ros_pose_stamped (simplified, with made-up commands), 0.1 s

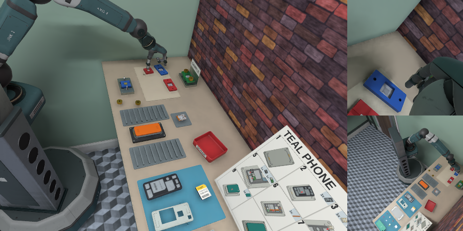R 392 -551 53, -1 0 -100, 50 -86 0, 56, tips 15 -1 125, 15 95 125, 6 44 75. Base. Camera -521 -572 665, 68 -9 -72, 3 -99 15
pose: {position: {x: 0.3920, y: -0.5514, z: 0.0531}, orientation: {x: -0.965, y: -0.261, z: 0.004, w: 0.000}}
gripper: {position: 0.0559}
thumb: {thumb_x: 0.0155, thumb_y: -0.0014, thumb_z: 0.1247}
index: {index_x: 0.0155, index_y: 0.0953, index_z: 0.1253}
middle: {middle_x: 0.0062, middle_y: 0.0437, middle_z: 0.0745}
base: {forward: 0.0000, left: 0.0000, turn_left: 0.000}

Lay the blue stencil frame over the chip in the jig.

pose: {position: {x: 0.3959, y: -0.5584, z: 0.0460}, orientation: {x: -0.965, y: -0.261, z: 0.004, w: 0.000}}
gripper: {position: 0.0514}
thumb: {thumb_x: 0.0155, thumb_y: 0.0016, thumb_z: 0.1247}
index: {index_x: 0.0155, index_y: 0.0893, index_z: 0.1253}
middle: {middle_x: 0.0062, middle_y: 0.0435, middle_z: 0.0750}
